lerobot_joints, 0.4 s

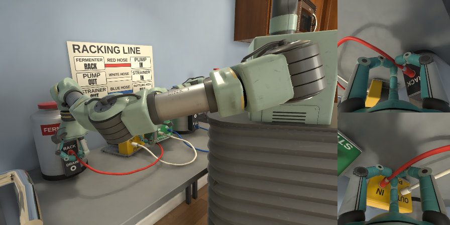R joints 72 32 -85 102 -152 102 134, 542 -146 46, 25 -3 -97, 11 99 0, 7, tips 0 -13 132, 9 7 132, -9 6 133. L joints 74 17 -57 53 102 -123 -62, 656 181 106, 4 -2 -100, 69 72 2, 4, tips 0 12 132, 2 -9 130, -8 -5 132. Torso joints 306. Base. Camera 140 642 410, 33 -91 -24, -94 -33 -4
{"right_j1.pos": 71.9, "right_j2.pos": 32.5, "right_j3.pos": -84.6, "right_j4.pos": 101.5, "right_j5.pos": -151.8, "right_j6.pos": 102.4, "right_j7.pos": 134.0, "right_grip.pos": 5, "right_thumb_x.pos": 0.0, "right_thumb_y.pos": -12.7, "right_thumb_z.pos": 132.1, "right_index_x.pos": 8.9, "right_index_y.pos": 6.5, "right_index_z.pos": 131.9, "right_middle_x.pos": -8.6, "right_middle_y.pos": 6.1, "right_middle_z.pos": 133.1, "left_j1.pos": 73.6, "left_j2.pos": 16.5, "left_j3.pos": -57.2, "left_j4.pos": 53.4, "left_j5.pos": 102.2, "left_j6.pos": -122.6, "left_j7.pos": -62.3, "left_grip.pos": 3, "left_thumb_x.pos": 0.0, "left_thumb_y.pos": 11.6, "left_thumb_z.pos": 132.2, "left_index_x.pos": 2.4, "left_index_y.pos": -8.6, "left_index_z.pos": 129.5, "left_middle_x.pos": -8.4, "left_middle_y.pos": -5.0, "left_middle_z.pos": 131.6, "t1.pos": 305.7, "forward.pos": 0.0, "left.pos": 0.0, "turn_left.pos": 0.0}

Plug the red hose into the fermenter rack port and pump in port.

{"right_j1.pos": 72.2, "right_j2.pos": 32.7, "right_j3.pos": -84.4, "right_j4.pos": 101.8, "right_j5.pos": -151.6, "right_j6.pos": 102.7, "right_j7.pos": 133.8, "right_grip.pos": 0, "right_thumb_x.pos": 0.0, "right_thumb_y.pos": 0.1, "right_thumb_z.pos": 123.6, "right_index_x.pos": -7.1, "right_index_y.pos": -3.9, "right_index_z.pos": 118.0, "right_middle_x.pos": 7.1, "right_middle_y.pos": -4.0, "right_middle_z.pos": 118.1, "left_j1.pos": 73.5, "left_j2.pos": 16.8, "left_j3.pos": -57.2, "left_j4.pos": 53.9, "left_j5.pos": 102.3, "left_j6.pos": -122.7, "left_j7.pos": -61.9, "left_grip.pos": 0, "left_thumb_x.pos": 0.0, "left_thumb_y.pos": -2.4, "left_thumb_z.pos": 122.9, "left_index_x.pos": -5.6, "left_index_y.pos": 3.2, "left_index_z.pos": 118.2, "left_middle_x.pos": 7.4, "left_middle_y.pos": 4.6, "left_middle_z.pos": 118.3, "t1.pos": 305.8, "forward.pos": 0.1, "left.pos": 0.0, "turn_left.pos": 0.0}
